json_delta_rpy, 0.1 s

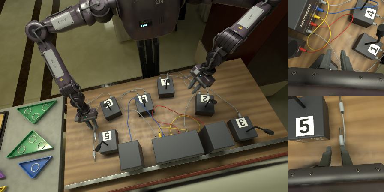R 451 -450 58, 50 8 -86, -1 -99 -10, 23. L 431 135 239, 13 -39 -91, -95 -31 -1, 22. Base. Camera 803 -125 976, -47 1 -88, 19 98 -9

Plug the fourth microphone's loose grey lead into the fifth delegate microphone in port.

{"right": {"position": {"x": 3.0, "y": 16.9, "z": -4.3}, "rotation": {"roll": 3.2, "pitch": 0.1, "yaw": -0.3}}}
